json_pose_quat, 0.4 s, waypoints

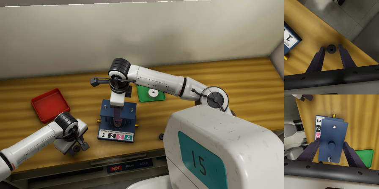R 478 108 159, 0 -1 -100, 96 -27 0, 76. L 386 299 17, 0 0 -100, -71 71 0, 45. Camera 43 187 990, 50 -19 -85, -19 -98 11
{"right": {"position": [0.478, 0.108, 0.159], "rotation": [0.002, 0.797, 0.604, -0.001], "gripper": 0.076}, "left": {"position": [0.386, 0.299, 0.017], "rotation": [0.001, -0.382, 0.924, 0.002], "gripper": 0.045}}

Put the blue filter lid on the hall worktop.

{"right": {"gripper": 0.072}, "left": {"position": [0.386, 0.299, 0.041]}}
